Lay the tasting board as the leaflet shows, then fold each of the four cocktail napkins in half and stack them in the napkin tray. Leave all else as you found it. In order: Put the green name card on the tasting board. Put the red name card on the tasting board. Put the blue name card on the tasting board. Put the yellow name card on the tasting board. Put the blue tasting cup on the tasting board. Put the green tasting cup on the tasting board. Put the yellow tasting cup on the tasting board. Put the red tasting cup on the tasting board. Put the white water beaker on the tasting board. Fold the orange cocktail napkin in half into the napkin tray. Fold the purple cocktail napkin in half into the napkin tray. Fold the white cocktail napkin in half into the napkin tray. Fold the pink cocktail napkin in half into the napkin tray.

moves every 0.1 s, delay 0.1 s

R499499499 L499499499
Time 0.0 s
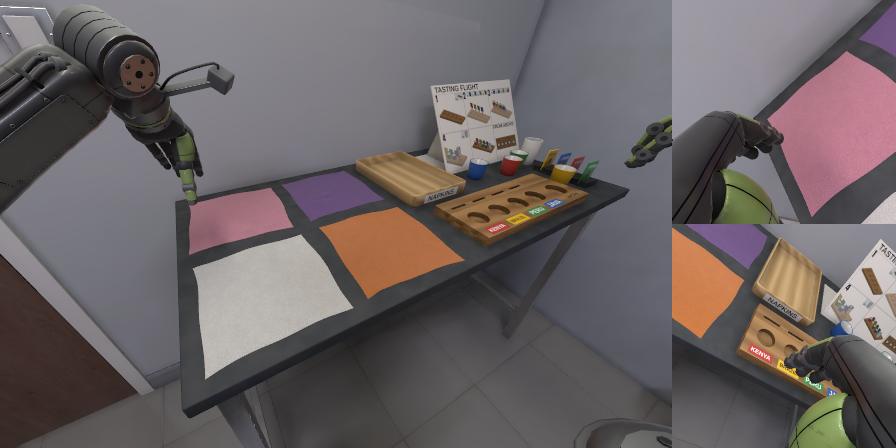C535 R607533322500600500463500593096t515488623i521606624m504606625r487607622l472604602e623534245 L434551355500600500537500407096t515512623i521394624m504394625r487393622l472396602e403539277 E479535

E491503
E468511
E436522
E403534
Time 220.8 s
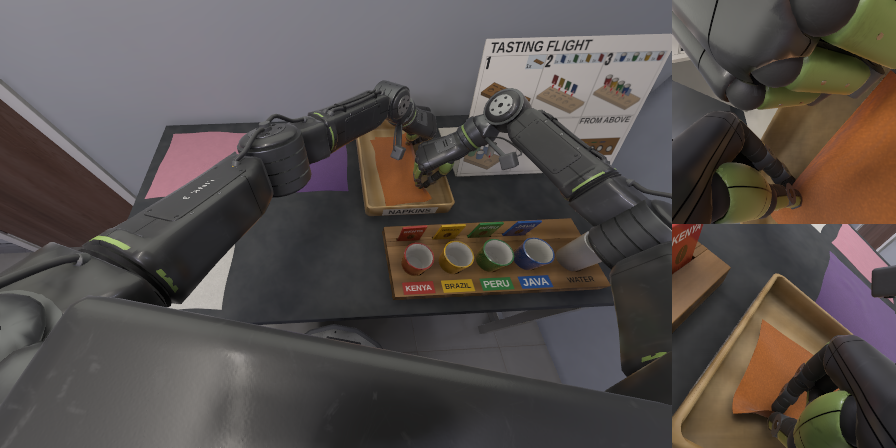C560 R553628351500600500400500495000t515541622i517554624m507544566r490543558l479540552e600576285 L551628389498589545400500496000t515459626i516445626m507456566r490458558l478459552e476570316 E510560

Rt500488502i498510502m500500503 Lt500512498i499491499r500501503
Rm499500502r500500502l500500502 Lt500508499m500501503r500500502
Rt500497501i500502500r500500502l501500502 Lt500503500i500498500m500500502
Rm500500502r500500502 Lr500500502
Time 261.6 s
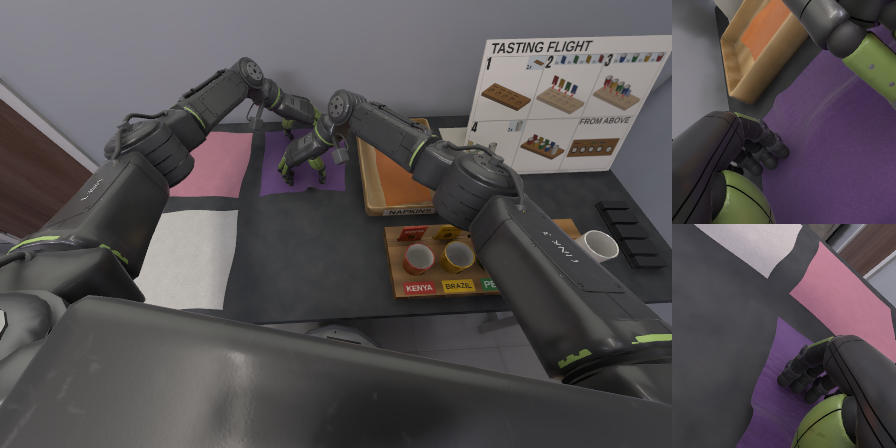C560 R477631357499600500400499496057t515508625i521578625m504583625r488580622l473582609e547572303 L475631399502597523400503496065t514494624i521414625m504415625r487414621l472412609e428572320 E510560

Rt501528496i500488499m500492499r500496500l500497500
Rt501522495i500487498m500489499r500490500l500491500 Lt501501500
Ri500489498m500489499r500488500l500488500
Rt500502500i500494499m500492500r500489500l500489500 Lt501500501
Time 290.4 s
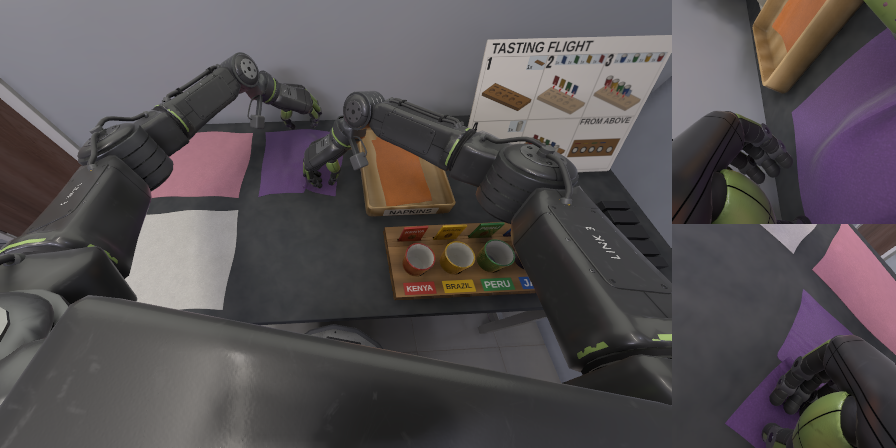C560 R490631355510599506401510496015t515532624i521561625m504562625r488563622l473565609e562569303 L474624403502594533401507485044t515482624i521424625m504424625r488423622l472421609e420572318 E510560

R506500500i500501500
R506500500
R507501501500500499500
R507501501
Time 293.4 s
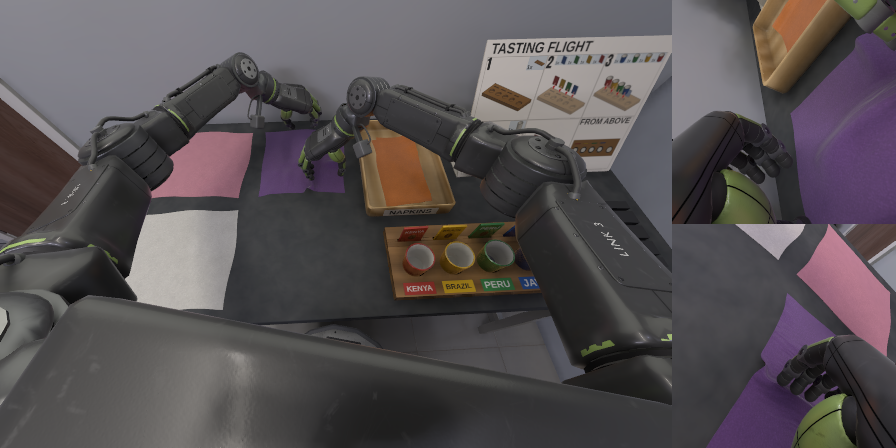C560 R490625357507600506400507498059t515510625i521584626m504584625r487584622l472586609e562567304 L474624403502594533401507485044t515482624i521424625m504424625r488423622l472421609e420572318 E510560

R488499498501502503500
R488500498501502503500
R488500498501502502500
R488500498501502502500
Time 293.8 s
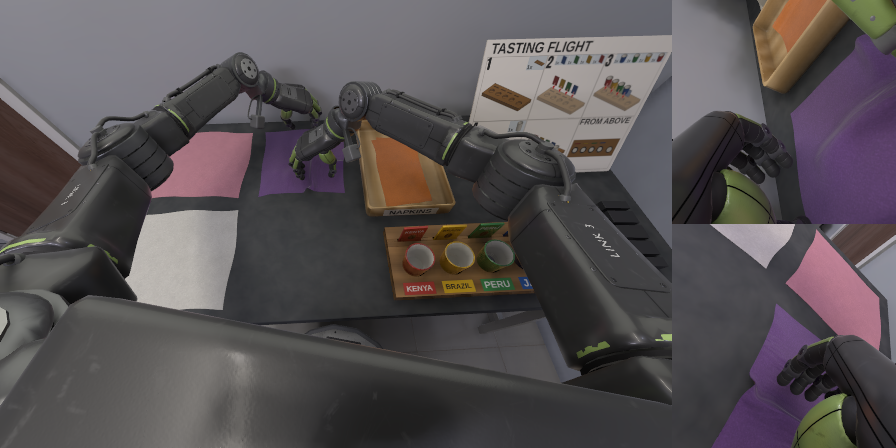C560 R484626357503600507400503500059t515510625i521584626m504584625r487584622l472586609e559568304 L474624403502594533401507485044t515482624i521424625m504424625r488423622l472421609e420572318 E510560

R488500498501501503500
R489500498501501503500
R492503498501501502500
R495506498501501502500
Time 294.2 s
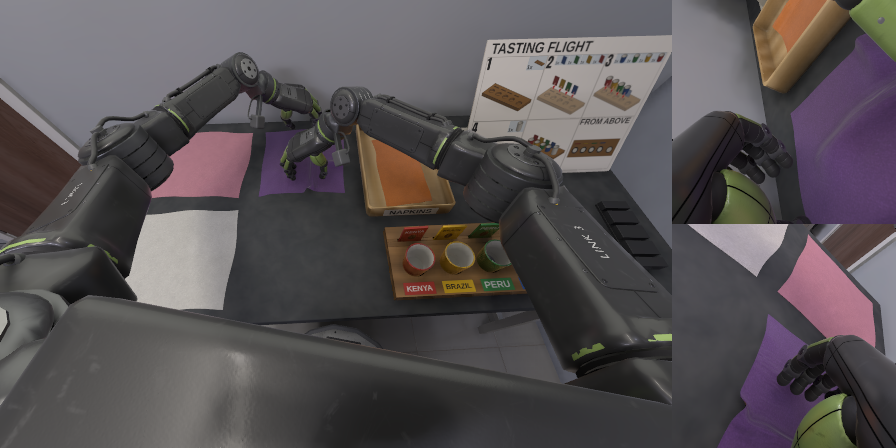C560 R478626357500600508400499503059t515510625i521584626m504584625r487584622l472586609e557569303 L474624403502594533401507485044t515482624i521424625m504424625r488423622l472421609e421572318 E510560

R498508498e496503500
R500508499
R500505499
R500503498
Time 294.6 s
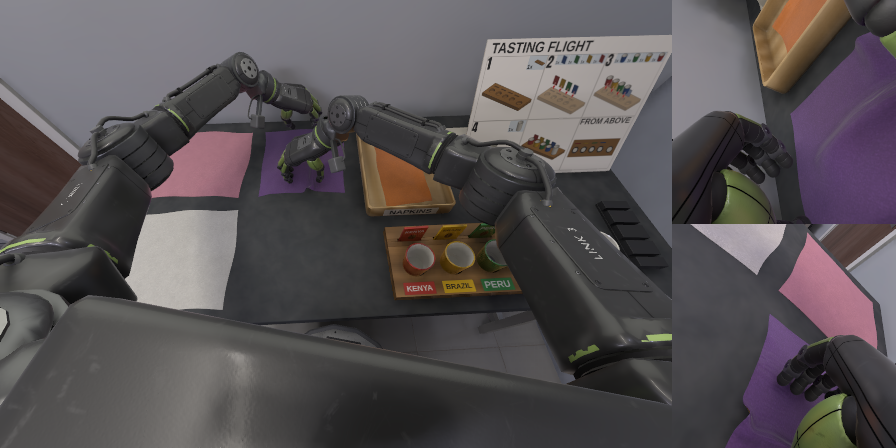C560 R477630357498600509400498503059t515510625i521584626m504584625r487584622l472586609e556571303 L474624403502594533401507485044t515482624i521424625m504424625r488423622l472421609e420572318 E510560

R501501498
hold
R502499499
hold
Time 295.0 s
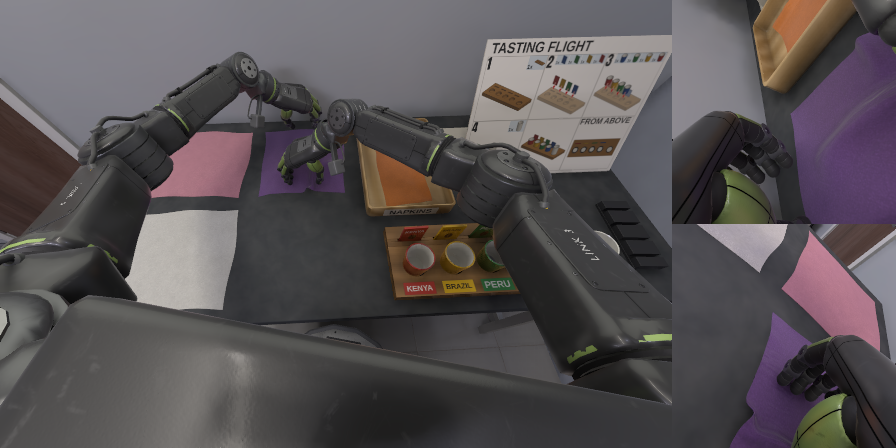C560 R477631357498600509400498503059t515510625i521584626m504584625r487584622l472586609e556571303 L474624403502594533401507485044t515482624i521424625m504424625r488423622l472421609e420572318 E510560

hold
R501500498
R501501498
hold
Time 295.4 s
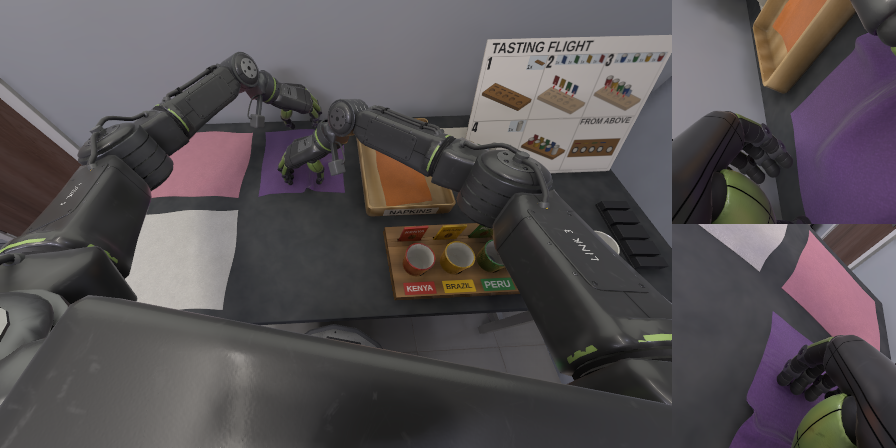C560 R477631357498600509400498503059t515510625i521584626m504584625r487584622l472586609e556571303 L474624403502594533401507485044t515482624i521424625m504424625r488423622l472421609e420572318 E510560

R501501499t500501500r500496500l500496500
Rt501510500i500496500m500498500r500494500l500494500
R502501499t501520498i499491499m500495499
R503501499500501500500t502533493i499484498m500491498
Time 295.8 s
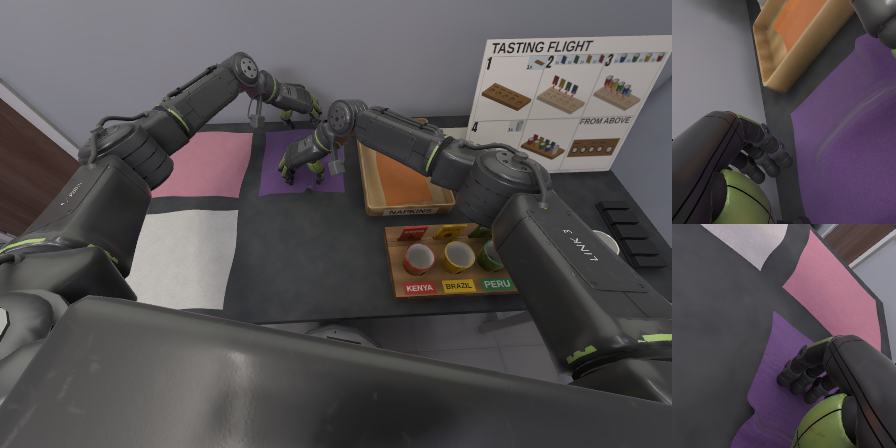C560 R477631357499600509400499503053t515513625i521580625m504582625r488579622l472581609e556571303 L474624403502594533401507485044t515482624i521424625m504424625r488423622l472421609e420572318 E510560

R502501498t503538489i499481497m500489498r500497500l500497500
Rt500488501i500506501m500502501r500502500l500502500
Rt499473505i501513501
Rt498472506i501517502
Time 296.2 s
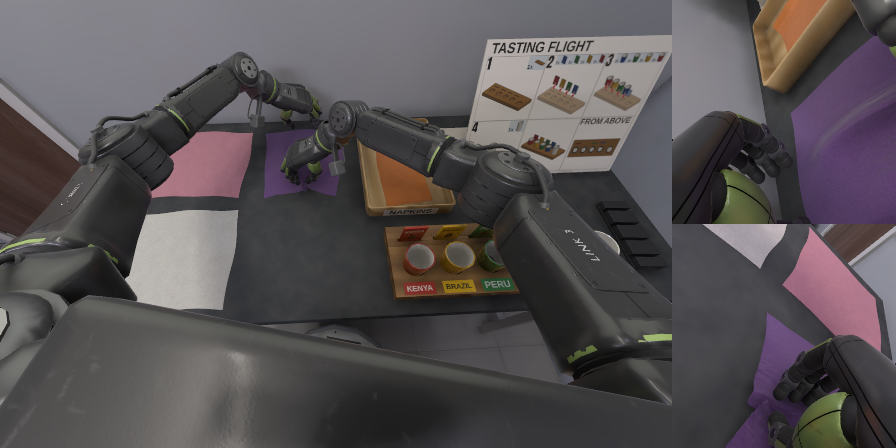C560 R478631357499600509400499504036t516524623i520572625m504578625r487579622l472581609e557571303 L474624403502594533401507485044t515482624i521424625m504424625r488423622l472421609e421572318 E510560

Ri501515501
Rt500492501
Rt500492500
R503501499t500492500i500497500
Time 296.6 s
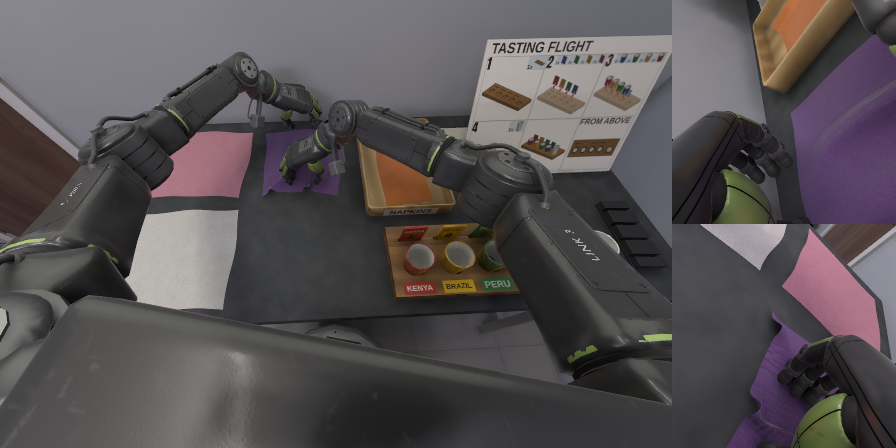C560 R477631357499600509400498504052t515517624i521587626m504580625r487580622l472582609e557571303 L474624403502594533401507485044t515482624i521424625m504424625r488423622l472421609e421572318 E510560

R501499499t500492500i500494500
Rt500493500
Rt500495500i500495500
Rt500499500
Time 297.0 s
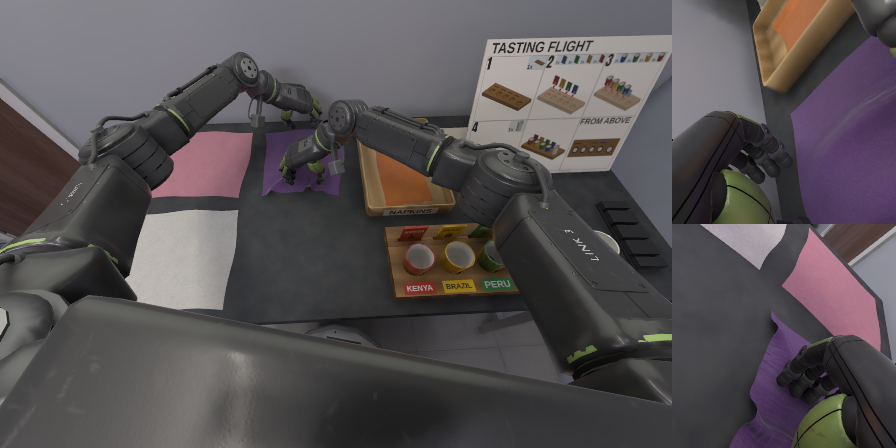C560 R477631357499600509400499504057t515509624i521582626m504580625r487580622l472582609e556571303 L474624403502594533401507485044t515482624i521424625m504424625r488423622l472421609e421572318 E510560

Rt500503500
Rt500504500i499497499
Rt500504500
R502499498
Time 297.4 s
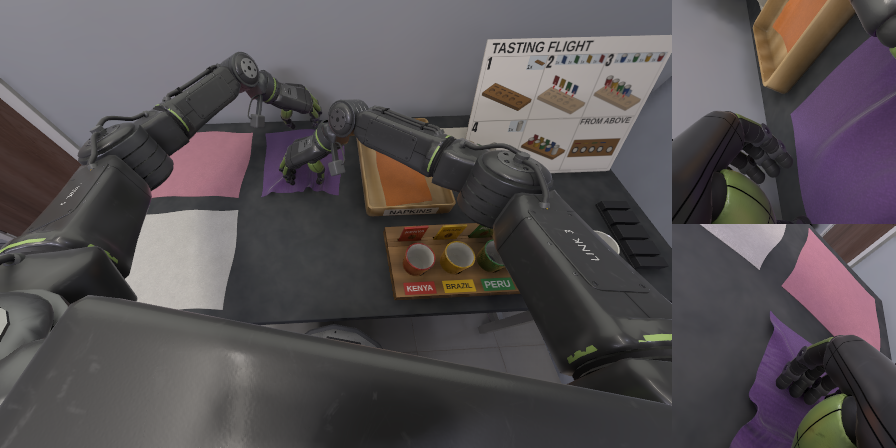C560 R477631357499600509400499504053t515511624i521578625m504580625r487580622l472582609e556571303 L474624403502594533401507485044t515482624i521424625m504424625r488423622l472421609e421572318 E510560

R503500498t500503500i500501500
R504501499500501501500
R504501499t501502500
Ri501501500
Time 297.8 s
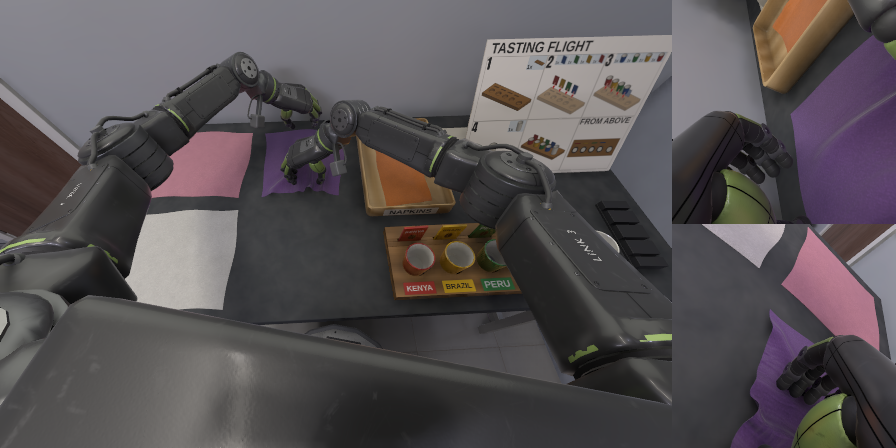C560 R478631357499600509400498505050t515515624i520579625m504580625r487580622l472582609e557571303 L474624403502594533401507485044t515482624i521424625m504424625r488423622l472421609e421572318 E510560

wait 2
R502501498t501499501
R503501498500501500500
R504501499t501498501
R504501499500501501500
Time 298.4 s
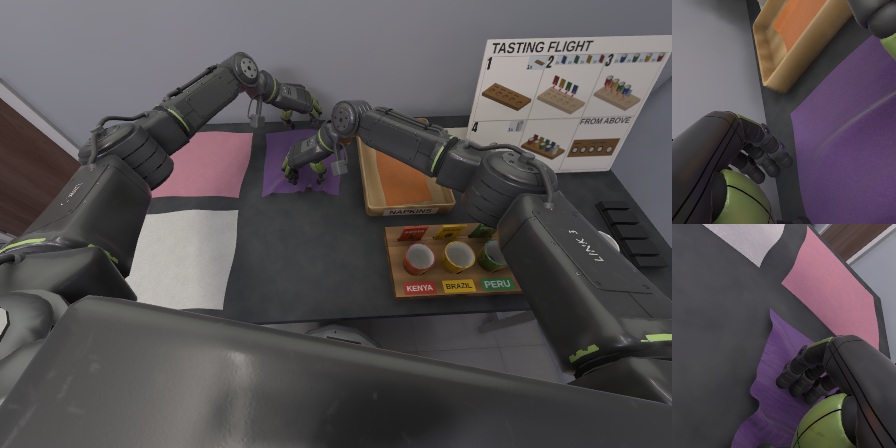C560 R479631357499600509400498506049t515516625i521580625m504580625r487580622l472582609e558571303 L474624403502594533401507485044t515482624i521424625m504424625r488423622l472421609e421572318 E510560

Rt501496500
Rt501495500
Rt501494500
Rt501493500
R502501498500500499500m500499500r500499500
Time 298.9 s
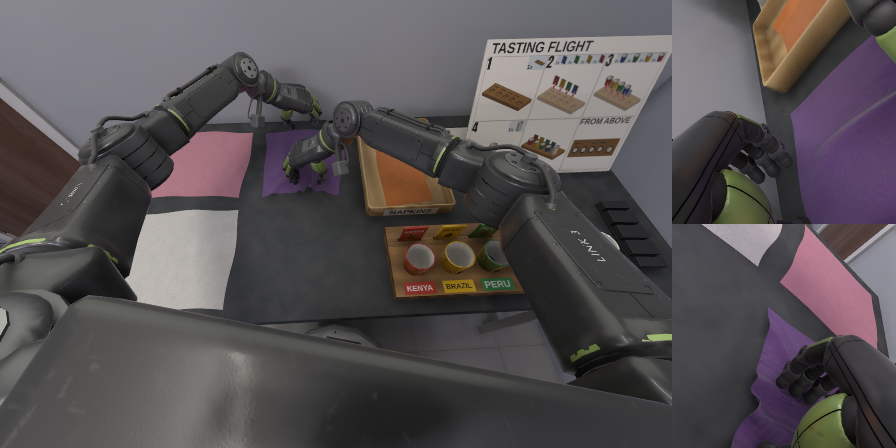C560 R479631357498600509400498506048t515517624i521580625m504580625r487580622l472582609e559572303 L474624403502594533401507485044t515482624i521424625m504424625r488423622l472421609e421572318 E510560

R500497499499498496500
R497494499498496494500t501494500
R495494499t500499500
R495497498500499499500t500506500i500498500m500499500r500495500l500495500
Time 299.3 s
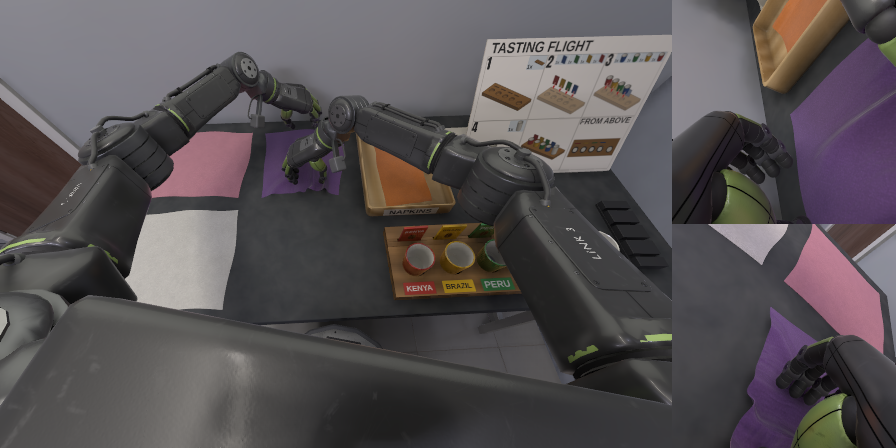C560 R478630357504600507400504503054t516510624i521580625m504580625r488580622l472582609e553569303 L474624403502594533401507485044t515482624i521424625m504424625r488423622l472421609e420572318 E510560

R498499498t500515499i499494500m500497500
R499500498t499505500i500498500m500499500l500495500
R500501498t499498500i500502500m500501500r500504500l500504500
R500501498
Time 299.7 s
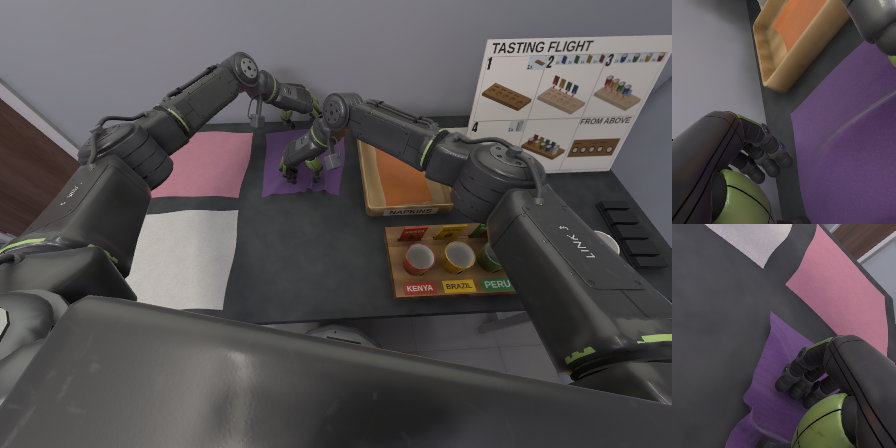C560 R477630357504600507400504502043t515520624i521576625m504578625r488575622l472577609e552569303 L474624403502594533401507485044t515482624i521424625m504424625r488423622l472421609e420572318 E510560

R502501499
R504500499
R505499499
R505499499i500499501
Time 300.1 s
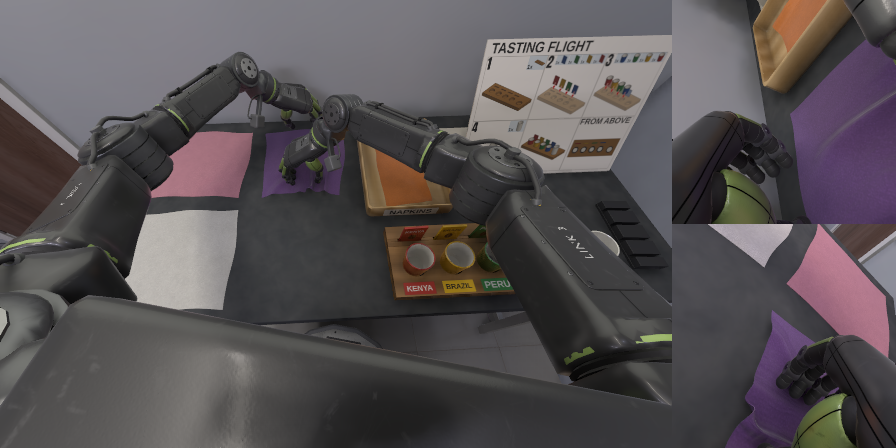C560 R478631357504600507400504502050t515515624i521580625m504579625r487580622l472582609e553570303 L474624403502594533401507485044t515482624i521424625m504424625r488423622l472421609e421572318 E510560

R505499498
R505499498
R504500499i500497500
R504500499i499496500
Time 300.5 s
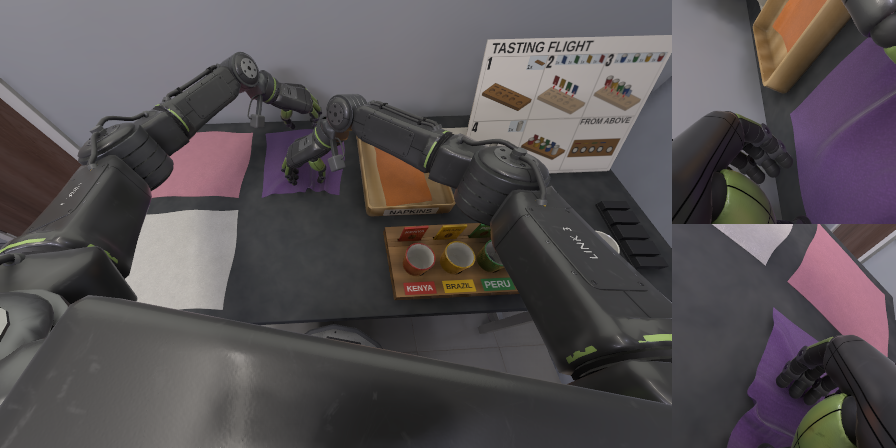C560 R479631357504600507400504502051t515515624i521581626m504579625r487580622l472582609e555570303 L474624403502594533401507485044t515482624i521424625m504424625r488423622l472421609e421572318 E510560

hold
hold
Ri500496499
hold
hold
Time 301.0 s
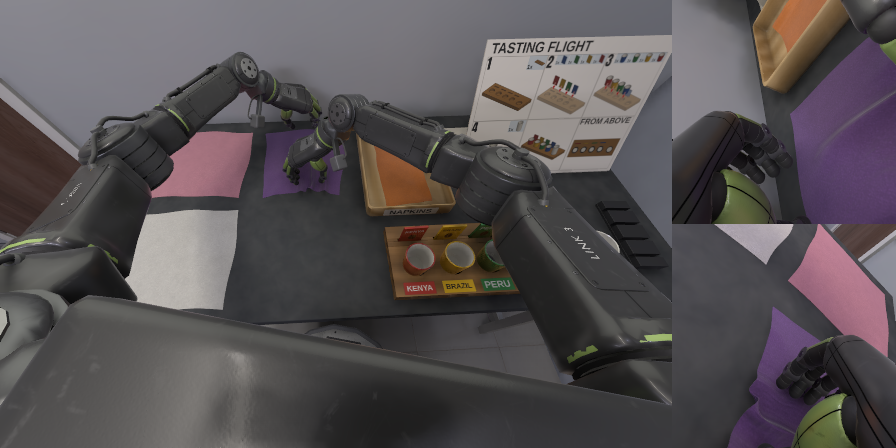C560 R480631357504600507400504502050t515515624i521579625m504579625r487580622l472582609e555570303 L474624403502594533401507485044t515482624i521424625m504424625r488423622l472421609e421572318 E510560

hold
hold
R503499499
R505499499
R506499499
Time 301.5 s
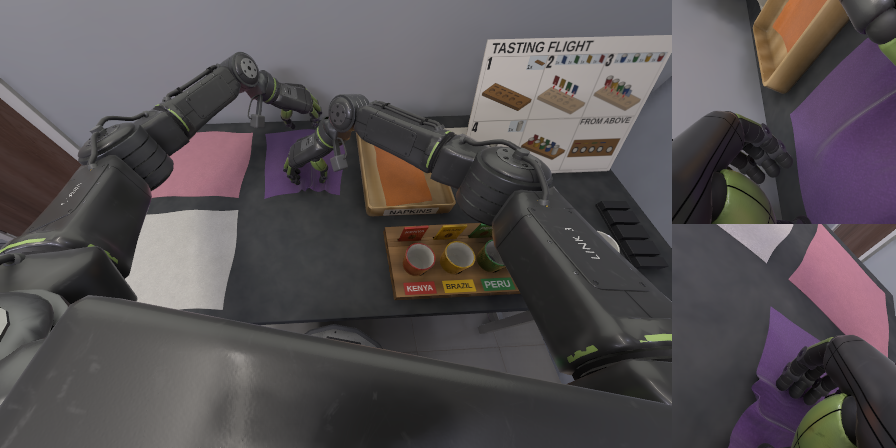C560 R481631357504600507400504502049t515515624i521578625m504579625r487580622l472582609e556570303 L474624403502594533401507485044t515482624i521424625m504424625r488423622l472421609e421572318 E510560

R505499498i501499500
R505499498
R504499499
R503499499i500500501
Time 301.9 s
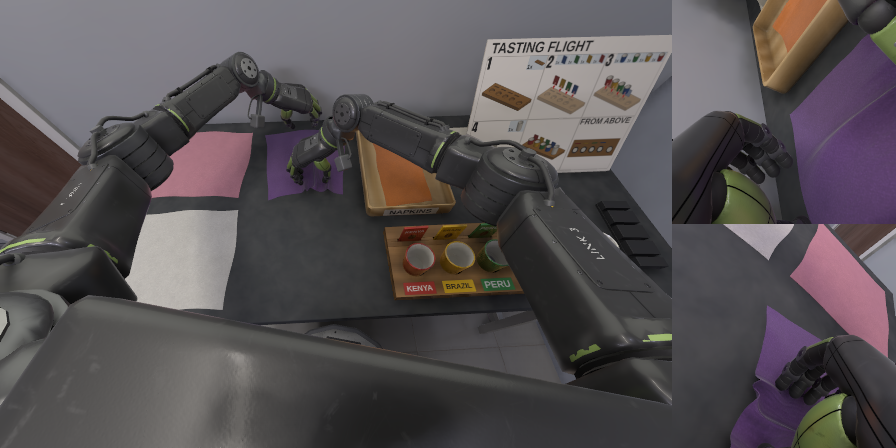C560 R482631357504600507400504502049t515515624i522578625m504579625r487580622l472582609e557570303 L474624403502594533401507485044t515482624i521424625m504424625r488423622l472421609e421572318 E510560

Rt501499500
hold
Ri500501500
Rt500499500
hold
R501497498t500498501
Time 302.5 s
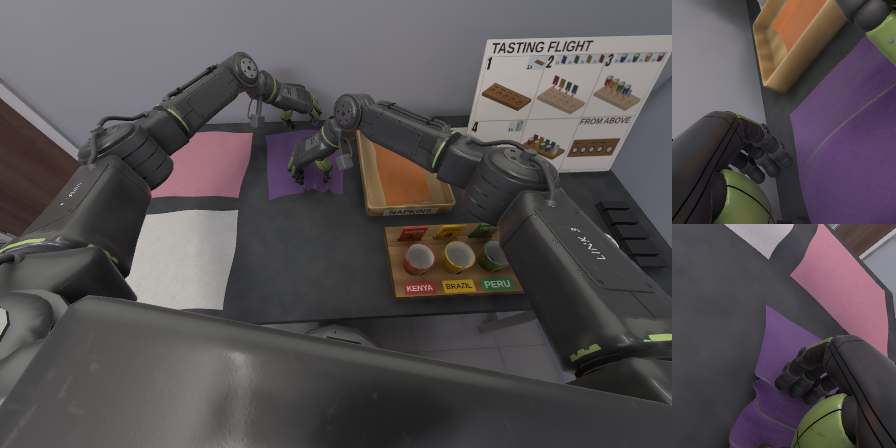C560 R483631357504600507400504502049t515515624i521579626m504579625r487580622l472582609e557570303 L474624403502594533401507485044t515482624i521424625m504424625r488423622l472421609e421572318 E510560

R501493498
R500489499t500499500
R500487499t500506500i499493500m500494500r500494500l500494500
R497488497t500512500i500487500m500488500r500488500l500488500
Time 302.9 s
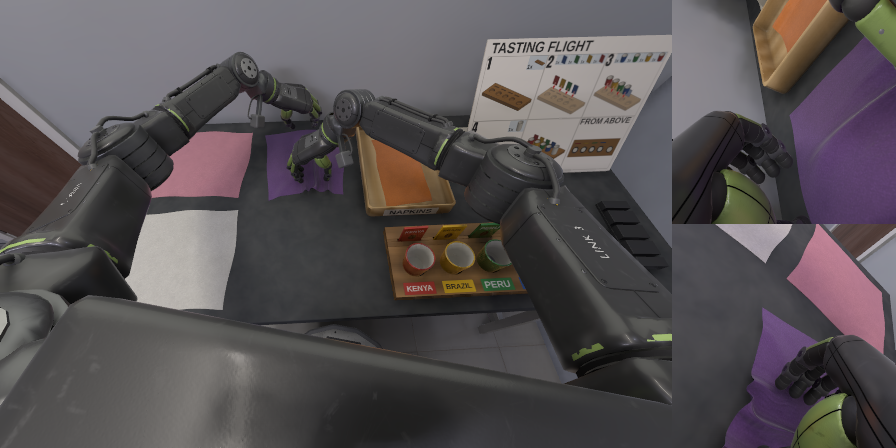C560 R482627357504600507400504503049t515514625i521578626m504578625r488579622l472581609e558568304 L474624403502594533401507485044t515482624i521424625m504424625r488423622l472421609e420572318 E510560

R495491496500499499500t500512500i500487500m500488500r500487499l500488500
R492495495500498498500t500512500i500493500m500488500r500488499l501489500
R490497494t500505500i500494500m500495500r500494500l501495500
R488497494501499499500t500505500m500496500r500497500l500496500e490494501
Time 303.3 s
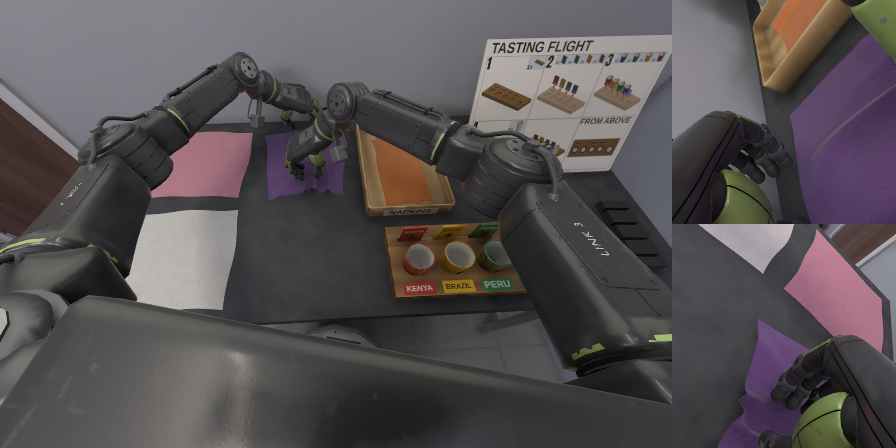C560 R479625356506600507400506501022t515528625i521565626m504564625r487564621l473567609e555567304 L474624403502594533401507485044t515482624i521424625m504424625r488423622l472421609e420572318 E510560

R489497494501498498500t500504499i500495499r500499500l500498500
R489497494501498498500t501513496i499493498m500496499
R489498494501498499500t500502500i500501500m500499500
R489498494501498499500
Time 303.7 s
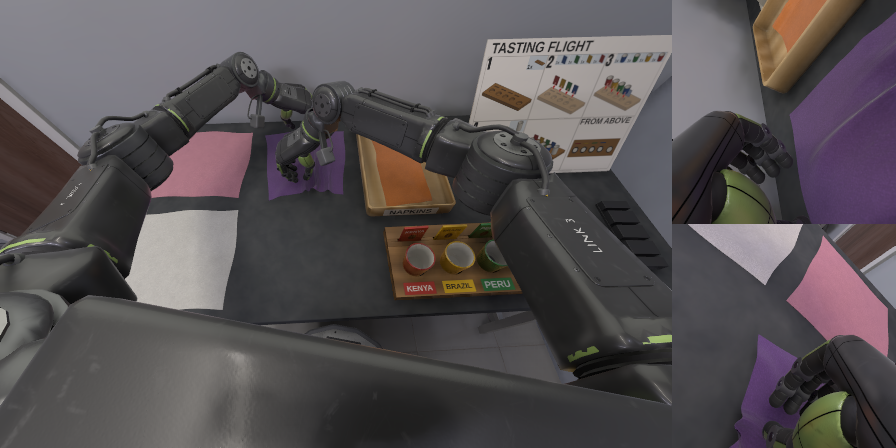C560 R474624354508599509400509498008t516537623i521558625m504561625r487563622l473565609e551565305 L474624403502594533401507485044t515482624i521424625m504424625r488423622l472421609e421572318 E510560

R489498494i500504501
R489500495500499499500i500501500m500501500
R490502495t500499500
R492505496
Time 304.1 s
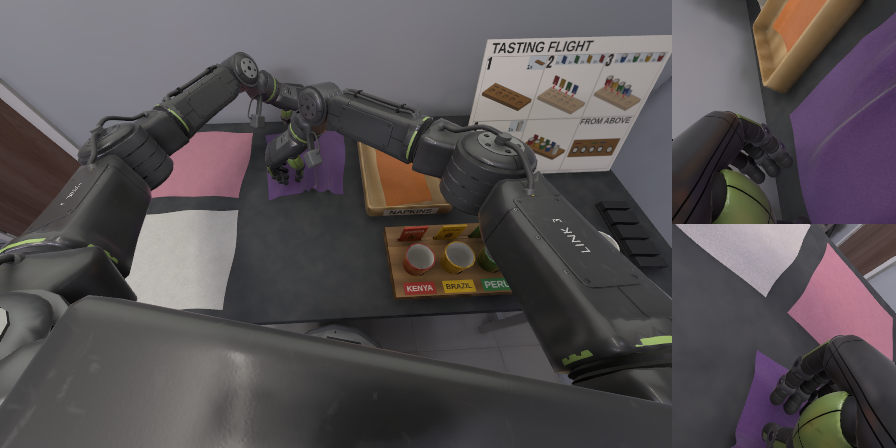C560 R469625352510599509401510496015t515532625i521562625m504562625r487563622l473565609e546565304 L474624403502594533401507485044t515482624i521424625m504424625r488423622l472421609e421572318 E510560

R494507497
R496507498
R498506498
R500505498
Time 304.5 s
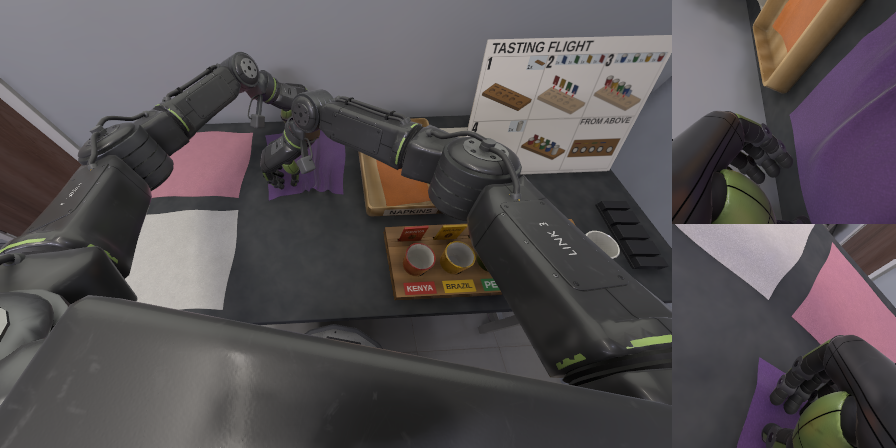C560 R466628352510599509401510496016t515532625i521562625m504562625r487563622l473565609e543567303 L474624403502594533401507485044t515482624i521424625m504424625r488423622l472421609e421572318 E510560

R501504498
hold
hold
hold
R501500499
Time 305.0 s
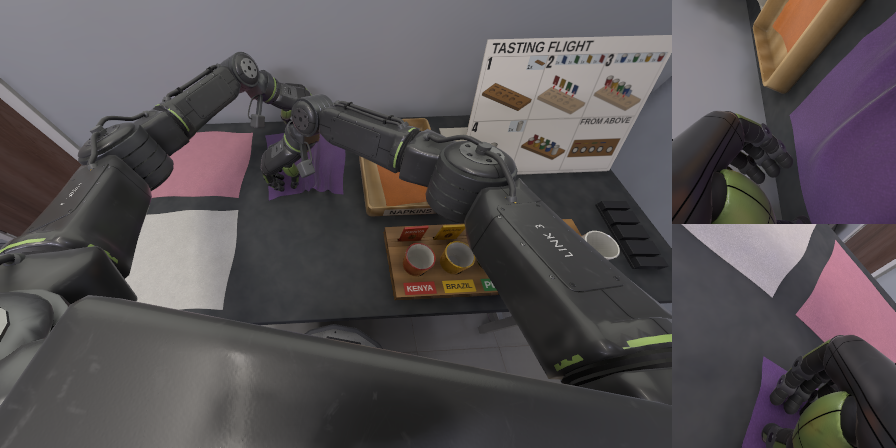C560 R466630351510599509401510496016t515532625i521562625m504562625r487563622l473565609e543567303 L474624403502594533401507485044t515482624i521424625m504424625r488423622l472421609e421572318 E510560

R501502499
hold
R500500498
R499500499
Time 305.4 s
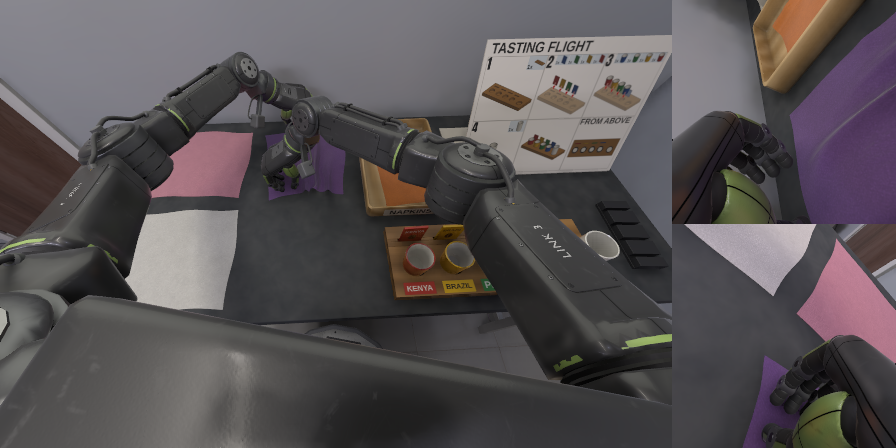C560 R466631352509599509401510496015t515532625i521561625m504562625r487563622l473565609e542568303 L474624403502594533401507485044t515482624i521424625m504424625r488423622l472421609e421572318 E510560

R497500499
R496500499
R496499499i500503501
R496499499
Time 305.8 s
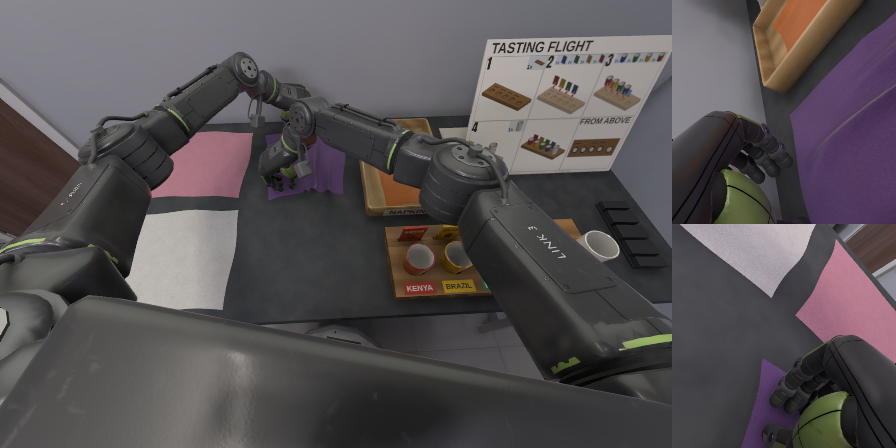C560 R464631352510599509401510496015t515532625i521560625m504562625r487563622l473565609e540568303 L474624403502594533401507485044t515482624i521424625m504424625r488423622l472421609e421572318 E510560

R496499499i500504501
R496499499i500505501
R497499499
R496499499i501505501
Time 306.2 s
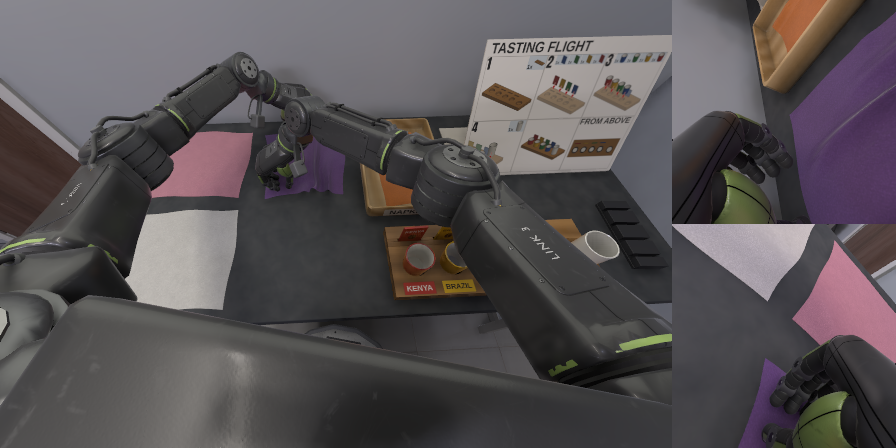C560 R462631352510599509401510496015t515532625i521561625m504562625r487563622l473565609e537568302 L474624403502594533401507485044t515482624i521424625m504424625r488423622l472421609e421572318 E510560

R496500499
R496500499i501505502
R496499498i500506502
R496499498
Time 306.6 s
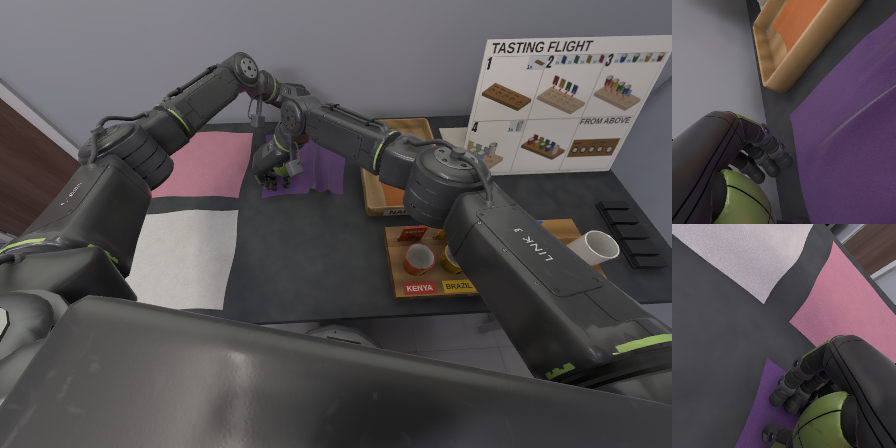C560 R460631353510599509401510496015t515532625i521560625m504562625r487563622l473565609e534568302 L474624403502594533401507485044t515482624i521424625m504424625r488423622l472421609e421572318 E510560

R496500499i500507502
R498500499
Ri500507502
hold
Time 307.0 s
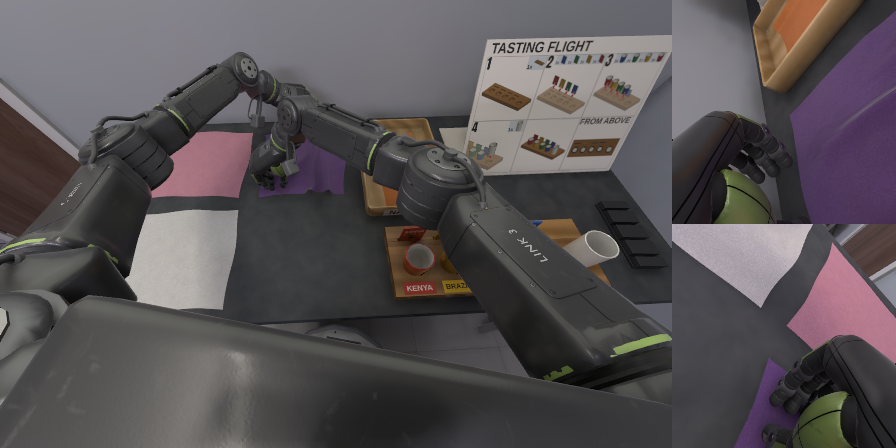C560 R459631353510599509401510496015t515532625i521560625m504562625r487563622l473565609e532568301 L474624403502594533401507485044t515482624i521424625m504424625r488423622l472421609e421572318 E510560

Ri500508501
hold
R499500499i500508501
R498500498
R498500498
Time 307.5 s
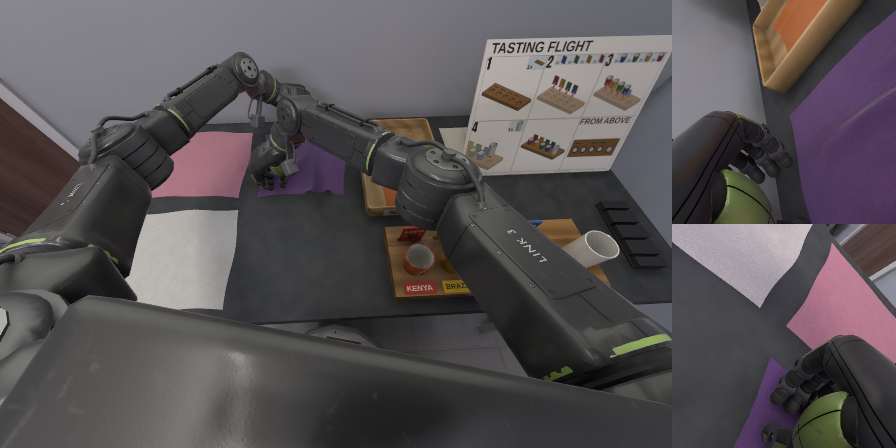C560 R459631353510599509401510496016t515532625i521562625m504562625r487563622l473565609e531568301 L474624403502594533401507485044t515482624i521424625m504424625r488423622l472421609e421572318 E510560

Ri501507502
hold
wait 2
R501496497
R501493497t500494500i501513501m500506500r500506500l500506500
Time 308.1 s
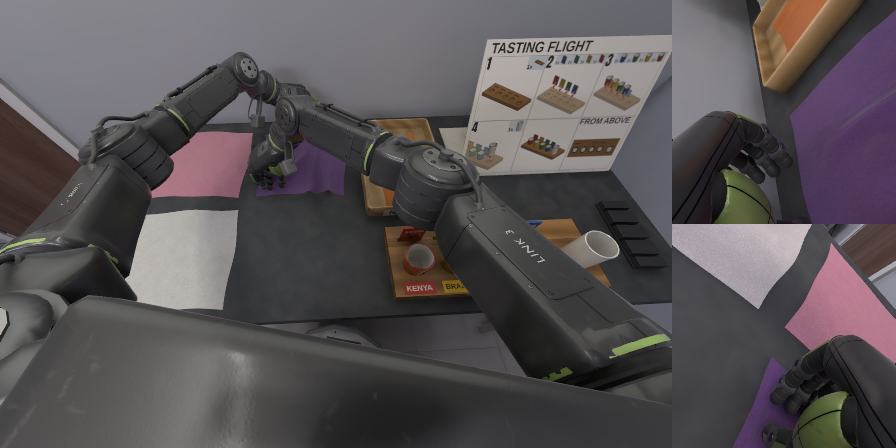C560 R458630353510599509401510496016t515532625i521563626m504562625r487563622l473565609e531567301 L474624403502594533401507485044t515482624i521424625m504424625r488423622l472421609e421572318 E510560

R503490499t500489500i500514500m500510500r500510500l500510500
R506487500501501501500i499505499m500509500l500509500
R511490500501501503500i499499499
R515494500500501505500t500498500i500496499l500502500
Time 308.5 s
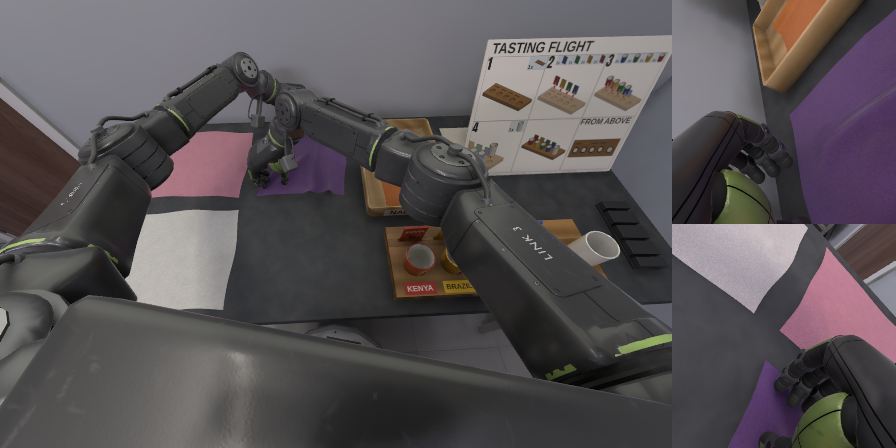C560 R460626353509599510400509497037t515522625i521576626m504572625r487572622l472574609e537566302 L474624403502594533401507485044t515482624i521424625m504424625r488423622l472421609e421572318 E510560

R517496500500501506500
R517496501500501506500
R517497501500501505500i500499500
R516497500500501505500
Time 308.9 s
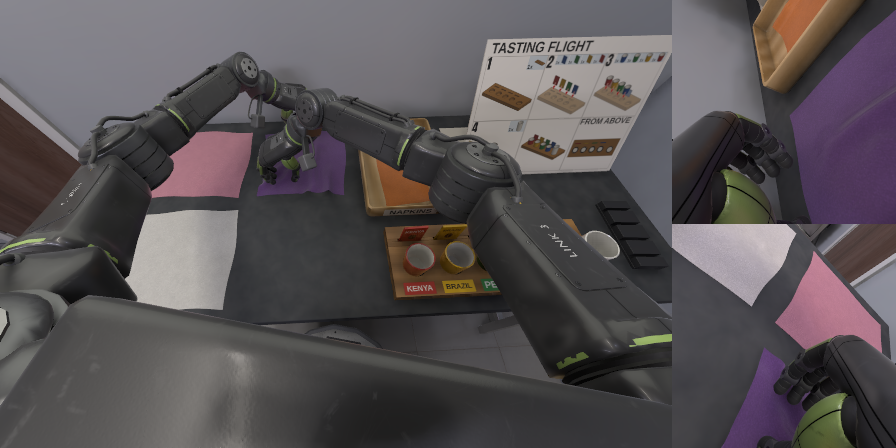C560 R466625354500600510400500498037t515521625i521573625m504572625r487573622l472575609e548569303 L474624403502594533401507485044t515482624i521424625m504424625r488423622l472421609e421572318 E510560

R516497500500501506500
R516497501500501506500
R515497501500501505500
R513497500500501504500e513502499
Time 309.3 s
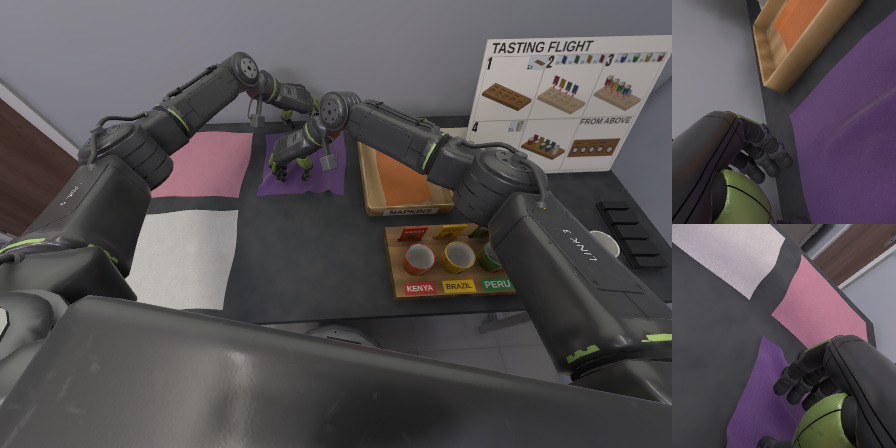C560 R472624355492599510400492500037t515521625i521572625m504572625r487573622l472575609e557572303 L474624403502594533401507485044t515482624i521424625m504424625r488423622l472421609e420572318 E510560

R510498500e509499499
R507498500500500502500e504500500
hold
hold
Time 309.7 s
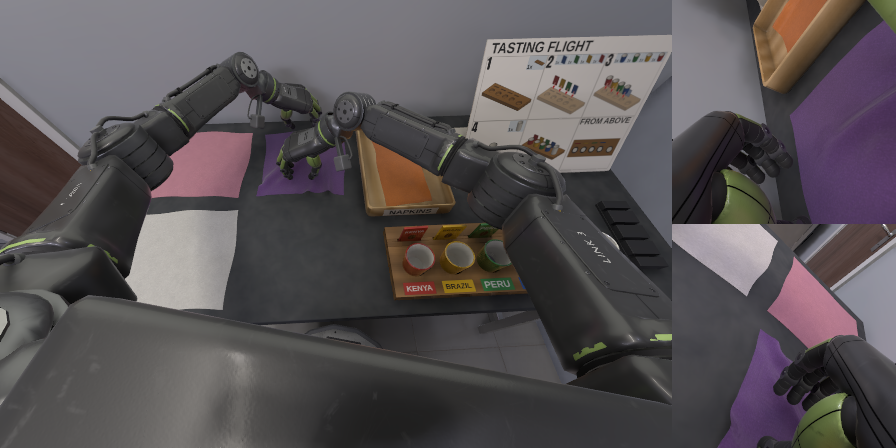C560 R476624355488599510401488501037t515521625i521572625m504572625r487573622l472575609e561572302 L474624403502594533401507485044t515482624i521424625m504424625r488423622l472421609e420572318 E510560

hold
R502500498 L502500498500500502500t500496500i500502500m500501500r500504500l500504500
R504502498 L505501498500500504500t501483497i500508499m500505499
R506504499 L508502499499500506500t501494500i500503500m500502500
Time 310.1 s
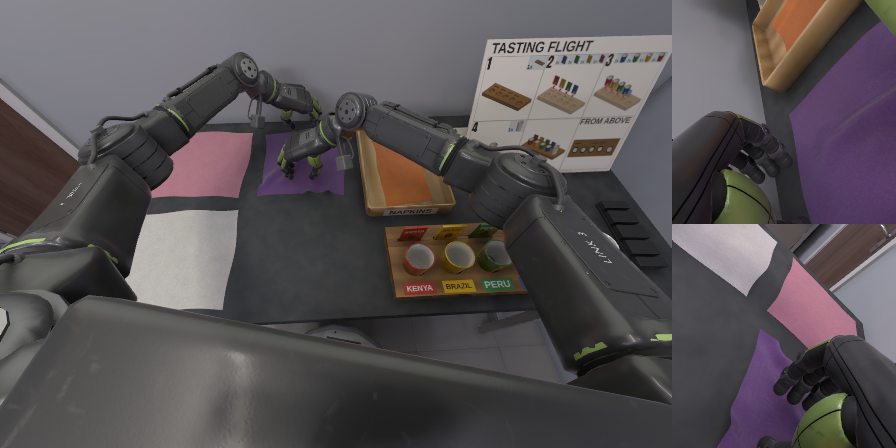C560 R476624355488599509401488501037t515521625i521572625m504572625r487573622l472575609e561572302 L474625403500594533401505485041t515480624i521425625m504424625r488425622l472423609e421572318 E510560

R506505499 L508503499499500507500t502482496i500510499m500507499
R505506498 L506504499499500506500t500507502i500498501m500500501
R503506498 L503506498t499508501
R501506498 L501506498500500501500
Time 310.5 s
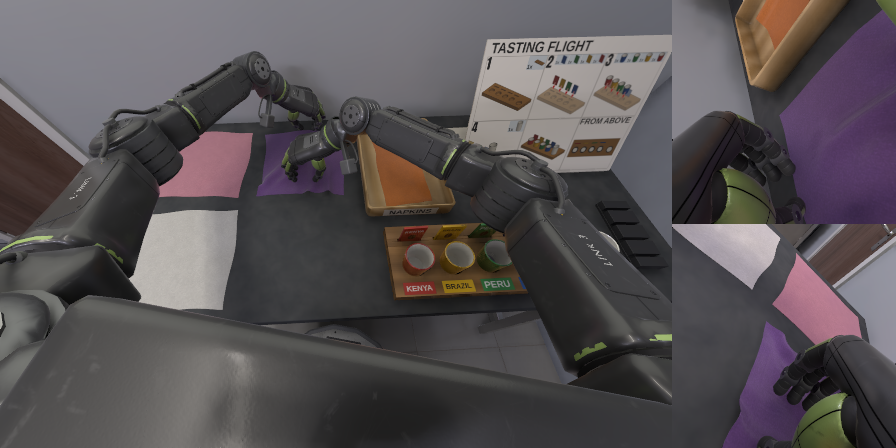C560 R478627355488599509401488501037t515521625i521572625m504572625r487573622l472575609e562574301 L476627403492595531401496485026t516471624i521431625m504429625r488427622l472425609e426571320 E510560

R500505499 L501505498m500499500
R500503499 L501503498
R501501498 L501501499
R501500498
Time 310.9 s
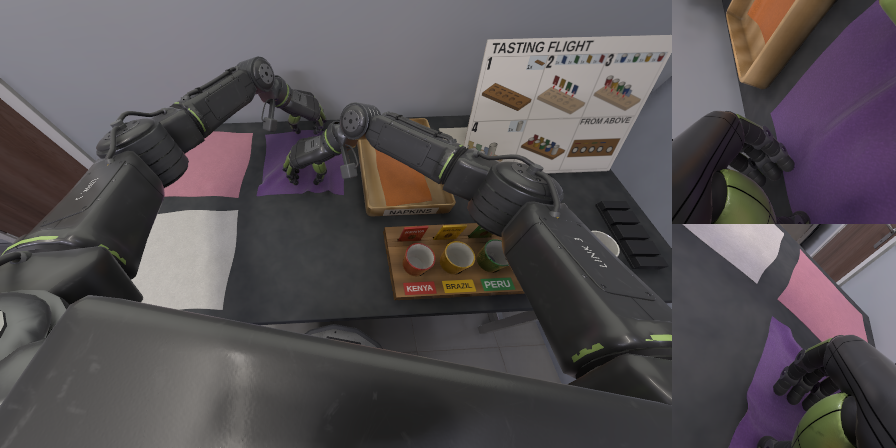C560 R478630355488599509401488501037t515521625i521572625m504572625r487573622l472575609e562575301 L477630403491595531401496485037t515479624i521427626m504427626r488427622l472425609e427572320 E510560

hold
L501498498
hold
L500499498
R501500499 L500500498
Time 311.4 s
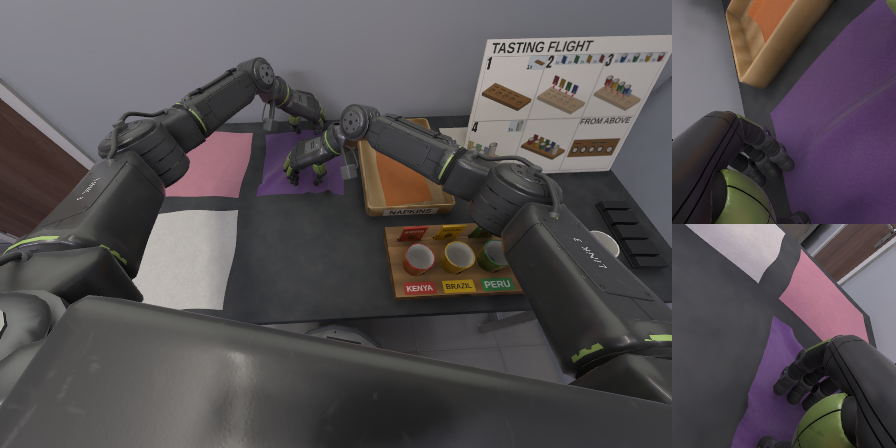C560 R478630355488599509401488501037t515521625i521572625m504572625r487573622l472575609e561575301 L477630403491595531401496485037t515479624i521427626m504427626r488427622l472425609e427572320 E510560

R501501499 L501501498
R501502498 L501501498
L501501498
R499502499 L499500499
